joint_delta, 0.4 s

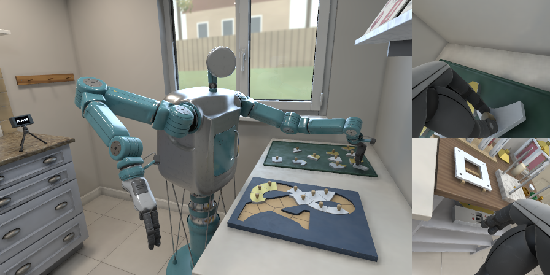R joints 70 147 -90 137 -107 30 -147, 198 -540 122, -5 0 -100, 88 -47 -5, 96, tips 15 -12 123, 21 106 124, 4 106 125. L joints 71 25 -41 50 10 -94 82, 656 416 46, 0 0 -100, -26 -97 0, 2, tips 15 -34 124, 16 -58 126, 6 -44 68. Torso joints 261. Base. Camera 635 -908 527, -52 80 -28, 84 54 -4

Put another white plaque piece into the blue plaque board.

L505533481614543442469498t501493498i501507498m500500497 B500500500
